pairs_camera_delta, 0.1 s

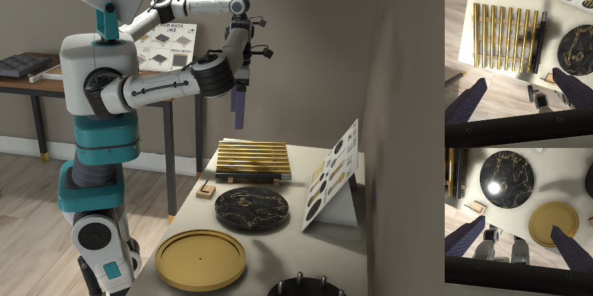R 43 -98 1474, -4 90 44, 7 44 -90, 128. L 70 -278 1847, 3 91 41, 21 40 -89, 128. Base. Camera 930, 0 -91 -42

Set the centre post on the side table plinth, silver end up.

R: position x=+14 y=-8 z=+15 rotation rx=+0.1 ry=+11.0 rz=+7.1 grip=-40 | L: position x=+15 y=+51 z=+8 rotation rx=-0.4 ry=+2.4 rz=-1.6 grip=-40 | base forward=+0 left=+0 turn_left=+0.0
